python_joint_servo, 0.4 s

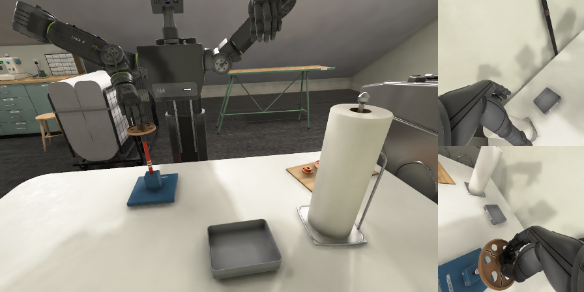R joints 131 40 -126 133 71 -47 72, 431 -75 278, -2 -1 -100, 88 48 -2, 21, tips 12 22 104, 20 56 106, 5 56 105, -8 34 49, -18 34 44. L joints -14 131 37 102 111 -66 37, 497 279 498, 0 0 -100, -100 0 0, 81, tips 13 10 103, 18 -89 104, 3 -90 105, -11 -90 102, -24 -88 86. Torso joints 703. Base. Camera 1048 159 487, -89 2 -45, 5 100 -4
right.servo_j([2.284, 0.694, -2.201, 2.314, 1.242, -0.820, 1.252])
right.gripper.move(0.021)
right.move_thumb(0.012, 0.022, 0.104)
right.move_index(0.020, 0.056, 0.106)
right.move_middle(0.005, 0.056, 0.105)
right.move_ring(-0.008, 0.034, 0.049)
right.move_little(-0.018, 0.034, 0.044)
left.servo_j([-0.240, 2.279, 0.651, 1.782, 1.945, -1.154, 0.639])
left.gripper.move(0.081)
left.move_thumb(0.013, 0.010, 0.103)
left.move_index(0.018, -0.089, 0.104)
left.move_middle(0.003, -0.090, 0.105)
left.move_ring(-0.011, -0.090, 0.102)
left.move_little(-0.024, -0.088, 0.086)
torso.move(0.703)
base.move(0.000, 0.000, 0.000)

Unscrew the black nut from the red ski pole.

right.servo_j([1.943, 0.848, -1.895, 2.035, 2.045, -0.833, -0.462])
right.gripper.move(0.006)
right.move_thumb(0.015, 0.033, 0.102)
right.move_index(0.019, 0.046, 0.103)
right.move_middle(0.005, 0.047, 0.102)
right.move_ring(-0.008, 0.036, 0.047)
right.move_little(-0.018, 0.035, 0.043)
left.servo_j([-0.236, 2.279, 0.652, 1.784, 1.945, -1.157, 0.640])
